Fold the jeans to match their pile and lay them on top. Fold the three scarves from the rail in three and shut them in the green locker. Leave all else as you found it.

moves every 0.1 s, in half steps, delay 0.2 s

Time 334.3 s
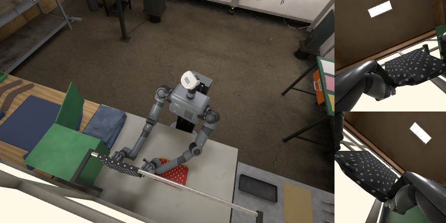C559 R420802318469467411511406531000t515537624i524549624m506550626r487547621e479834425 L468804305446467422481594473000t516461624i524447625m506450626r487453621e572823356

R518434542512490496500e481522570 L518424535511510491500
R517432533511490497500 L517422531509510492500
R515428526509492497500m500485491 L517422525506510494500
R513424523507494498500 L517422520506510496500
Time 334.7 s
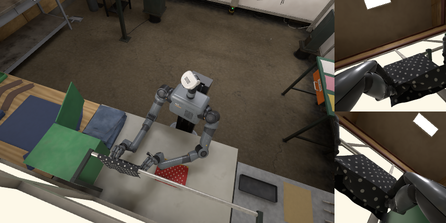C559 R423790326474477406506403523000t515537624i524549624m506550626r487547621e477840439 L471790311439477424486597482000t516460624i524447625m506450626r487453621e584825353

R514422521504494499500 L517422520503508497500
R512420521504494499500 L515420518503508497500
R513418519504496499500 L516418516503508497500
R513416517506496500500 L516418514503508497500
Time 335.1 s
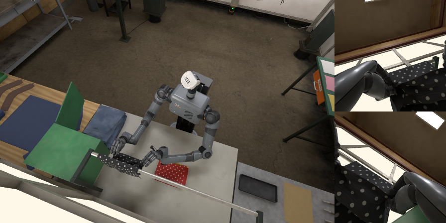C559 R427774331480483404504401517000t515537624i524549624m506550626r487547621e474840443 L474774317433484428490599488000t516460624i524447625m506450626r487453621e590824351

R513416513507494498500 L516418514505508497500
R513416513505494497500 L515418513505508497500
R512418515504496499500 L513420511503506497500
R513418513504496499500 L514420509503504497500
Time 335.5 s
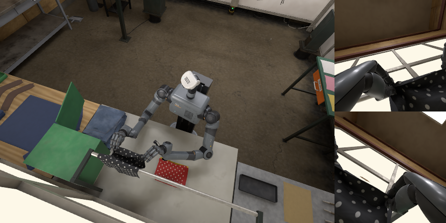C559 R430756334483488402502401512000t515537624i524549624m506550626r487547621e467836443 L477755320428488432492599492000t516460624i524447625m506450626r487453621e591823350

R513420511500498500500 L514420509
R516420509 L514420509497498501500
R514420509497500501500 L515420507497496503500
R514418509496500501500 L515420507e476458477
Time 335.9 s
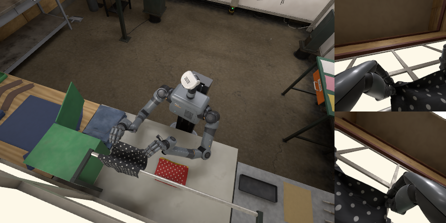C559 R433740337486491401501400509000t515537624i524549624m506550626r487547621e460830439 L480740322425491434494600494000t516460624i524448625m506450626r487453621e586820348

R515420507 L515418507497498503500e481452475
R517420506498502499500 L515420507497496503500e481450475
R517420506496502501500 L515422505
R515420507 L515420505499496502500
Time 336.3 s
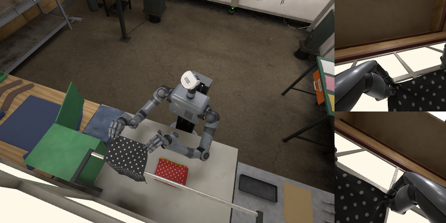C559 R436720339486488402502401512000t515537624i524549624m506550626r487547621e456822432 L483720324427489433492599492000t516460624i524448625m506450626r487453621e580811344

R515420507497500501500 L515418505497496503500
R515420507496500501500 L515420507e485442482
R516420508 L515420507497498501500e487436483
R519418506 L517420506497496503500e485436487
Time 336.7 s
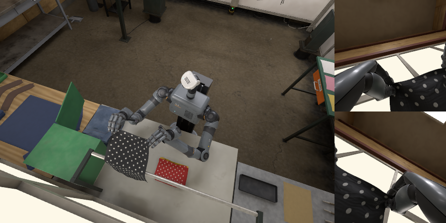C559 R439704340485486402502401514000t515537624i524549624m506550626r487547621e452812423 L486704324429487431491599491000t516460624i524448625m506450626r487453621e576800339

R519420506497502501500 L515420505
R516420508496502501500 L515418507497498501500
R516420508 L515418507497496501500
R516416508496500501500 L516418508497496503500
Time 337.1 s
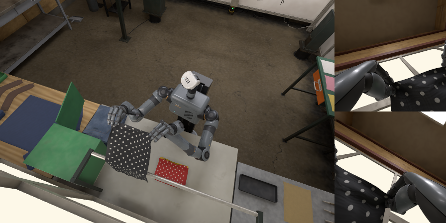C559 R443684341485484402503401516000t515537624i524549624m506550626r487547621e450799416 L490684326431484430489599489000t516460624i524448625m506450626r487453621e573786336

R518410510e505462485 L516412508497496503500e489430501
R519404513497502501500e502416480 L516404509e490418505
R521398513498502499500e505408485 L517398512497496503500e488420511
R520396515496500501500e511408487 L517396512497496503500e488416517
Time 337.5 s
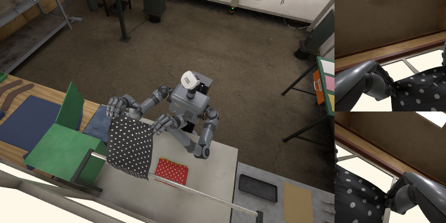C559 R446665343485481403503402519000t515537624i524549624m506550626r487547621e450784410 L493665327433482428488598486000t516460624i524448625m506450626r487453621e570771336

R518398514496502501500 L515398511497496503500
R519404513 L516404509497496503500
R520414511496500501500 L516414508497496501500
R520424511 L516424508497496501500
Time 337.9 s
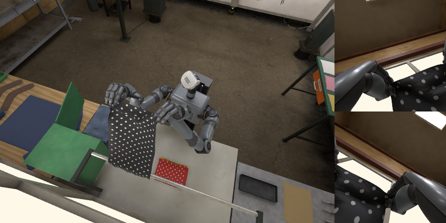C559 R450642346484479404504402521000t515537624i524549624m506550626r487547621e453763407 L497642329435479427487598484000t516460624i524448625m506450626r487453621e567753339

R519442506496502501500 L517442506497496503500
R518460504 L516462501
R518488497502502501500 L516488497502498501500
R517514493507504498500 L515512492506496496500
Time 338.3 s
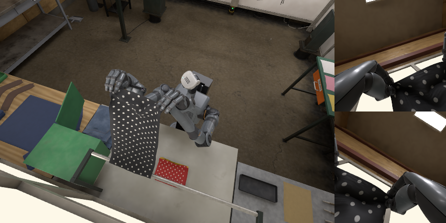C559 R454626348483477404504403523000t515537624i524549624m506550626r487547621e458748406 L501626331438477425486597482000t516460624i524448625m506450626r487453621e565740345

R517542493509506497500 L516542489509498492500e526522477
R519566494511504497500 L517566487511498493500e534540467
R521586492514504496500 L518586483511498491500e531556464
R520596490514506496500 L516596482511498491500e530566466
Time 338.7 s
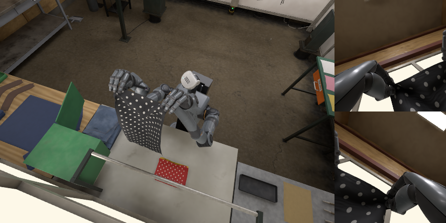C559 R458626347481480404504402520000t515537624i524549624m506550626r487547621e459749405 L504626330439480423488598485000t516460624i524448625m506450626r487453621e568741343

R518598491514504496500 L514598482511498491500
R517594493515504499500t508540478 L513594481511498491500
R517586493516504497500 L512586483511500491500
R515578492514504496500 L510578482511500491500
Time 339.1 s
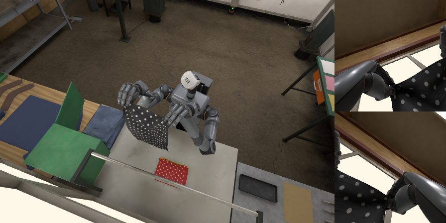C559 R462649345476491403501400509000t515538623i524549624m506550626r487547621e456764404 L508649325439492421495600493000t516460624i524448625m506450626r487453621e575755336

R513574487514504496500 L509574480512498489500e529542489
R510572482516502497500 L508574475512498489500e528540492
R509572480516502495500 L506574475513498492500e528542492
R508574477515502494500 L505574472513498492500
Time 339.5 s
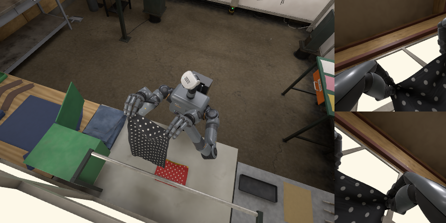C559 R466668343473502404499400498000t515538623i524549624m506550626r487547621e455776405 L510667321439502421502600502000t516460624i524448625m506450626r487453621e581767333

R507574473514502496500 L504572470511500491500
R504572470514504496500e499536510 L502572467511500491500
R502570467514504496500 L502572467512498489500
R501572465516504497500 L501574466512498489500
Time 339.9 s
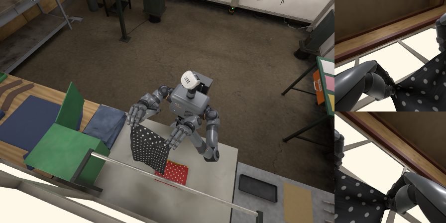C559 R467685338472513405496401487000t514538623i524549624m506550626r487547621e455786406 L511684315440513421508599511000t516460624i524448625m506450626r487453621e587777331

R499572464515502494500 L499572464513500492500
R499570464515502494500 L498570461513500492500
R499562464514502496500 L497562465511498493500
R497552470511502497500 L497552470509498492500e520522504
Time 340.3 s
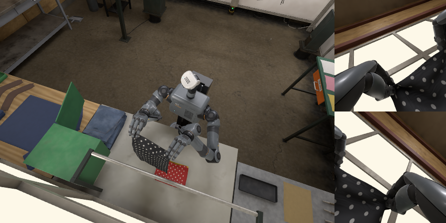C559 R467701330470524408492403477000t514538623i524549624m506550626r487547621e456794408 L511701307442525422515597520000t516460624i524448625m506450626r487453621e592787332

R497540478509502499500 L497540478506500494500e520512502
R499526485505502497500 L496526486506500496500e510510501
R500512494 L498514493
hold
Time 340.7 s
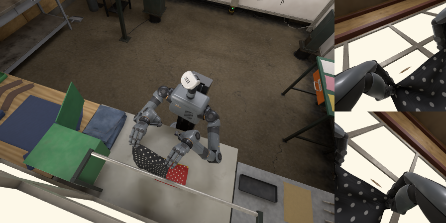C559 R467713323469533411490406469000t514538623i524549624m506550626r487547621e457799409 L511713300444533424520594526000t516460624i524448625m506450626r487453621e597792333

hold
hold
hold
R500500500
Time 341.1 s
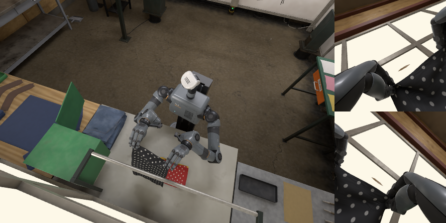C559 R467715323469534411488406468000t514538623i524549624m506550626r487547621e458800408 L510715299444535424521594528000t516460624i524448625m506450626r487453621e597793334

hold
hold
hold
B495500506
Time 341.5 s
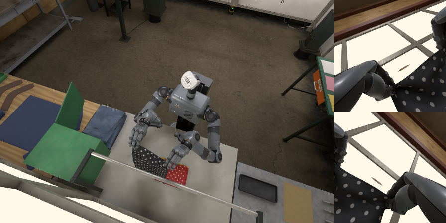C559 R467715322469534411489406468000t514538623i524549624m506550626r487547621e458800408 L510715299444535424521594528000t516460624i524448625m506450626r487453621e597793333

B483500521
L508496503 B470499538
R518492510499500502500 B461499545
L518492516497500501500 B460499543
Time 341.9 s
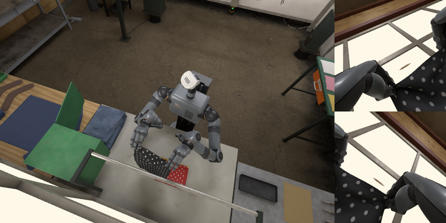C559 R469716321471534411489406468000t514538623i524549624m506550626r487547621e461800407 L513716299446535423521594528000t516460624i524448625m506450626r487453621e602793338

B466500535
B480500520
R482508486 L482508486
hold
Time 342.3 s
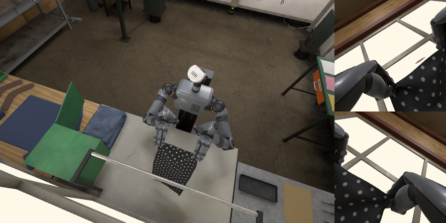C559 R502714327486533407495406467000t514538623i524549624m506550626r487547621e476800408 L549714312459533415515594530000t516460624i524448625m506450626r487453621e626793360

hold
hold
hold
R506496508
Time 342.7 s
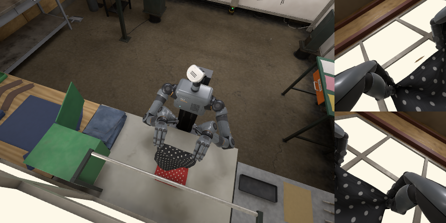C559 R499716325486534407494406466000t514538623i524549624m506550626r487547621e476800410 L546716310459535416516594531000t516460624i524448625m506450626r487453621e626793361

hold
hold
hold
hold
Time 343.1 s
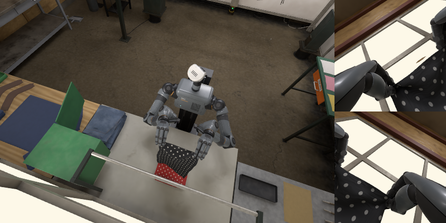C559 R501715327486534407495406467000t514538623i524549624m506550626r487547621e476800409 L548715312459534415515594531000t516460624i524448625m506450626r487453621e627793361

hold
hold
hold
hold
